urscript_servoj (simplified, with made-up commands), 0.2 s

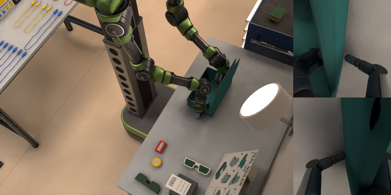R joints -23 5 66 -33 -83 -56, 451 -119 2, 9 11 -99, 2 99 11, 4, tips 0 1 127, 12 22 129, -12 22 129. L joints -18 1 73 -33 -77 -63, 461 143 15, 15 -16 -98, 5 99 -15, 31, tips 0 14 129, 12 -34 131, -12 -33 130. Torso joints 807. Base. Camera 821 -953 1832, -34 37 -86, 85 51 -12
right: servoj([-0.3997, 0.0881, 1.1464, -0.5699, -1.4514, -0.9821])
right: rq_move(247)
right: set_thumb([0.000, 0.001, 0.127])
right: set_index([0.012, 0.022, 0.129])
right: set_middle([-0.012, 0.022, 0.129])
left: servoj([-0.3126, 0.0129, 1.2778, -0.5770, -1.3505, -1.0998])
left: rq_move(193)
left: set_thumb([0.000, 0.014, 0.129])
left: set_index([0.012, -0.034, 0.131])
left: set_middle([-0.012, -0.033, 0.130])
set_torso([0.807])
set_base([0.000, 0.000, 0.0000])

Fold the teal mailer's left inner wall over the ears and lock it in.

right: servoj([-0.4015, 0.0936, 1.1276, -0.5730, -1.4455, -0.9750])
right: rq_move(255)
right: set_thumb([0.000, 0.006, 0.125])
right: set_index([0.012, 0.015, 0.126])
right: set_middle([-0.012, 0.017, 0.128])
left: servoj([-0.2950, 0.0070, 1.2673, -0.5631, -1.3194, -1.1063])
left: rq_move(205)
left: set_thumb([0.000, 0.009, 0.129])
left: set_index([0.012, -0.032, 0.131])
left: set_middle([-0.012, -0.030, 0.131])
set_base([0.000, 0.000, 0.0005])
